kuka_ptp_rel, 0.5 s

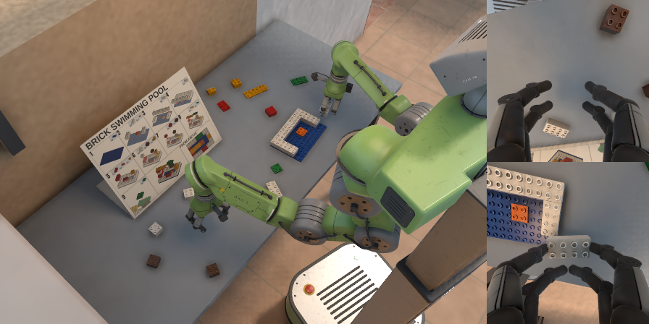R joints -5 -14 85 33 47 -130 107, 518 -161 77, 1 -1 -100, 58 -82 1, 58, tips 19 -35 146, 18 39 146, -18 8 141, -18 -9 141. L joints 39 -28 78 62 59 -147 -64, 370 428 69, 0 0 -100, -9 100 0, 50, tips 19 33 146, 18 -33 146, -18 -33 146, -18 33 147. Torso joints 644. Base. Camera -191 667 1249, 48 -31 -82, -54 -84 0

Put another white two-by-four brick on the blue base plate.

R: PTP_REL {A1 -6.81, A2 -8.28, A3 1.28, A4 6.53, A5 -0.72, A6 0.71, A7 17.33}
R: GRIP(43.1)
L: PTP_REL {A1 0.00, A2 -0.55, A3 1.46, A4 -1.15, A5 -0.40, A6 0.50, A7 -0.40}
L: GRIP(50.1)
SET_torso({t1 -2.0})
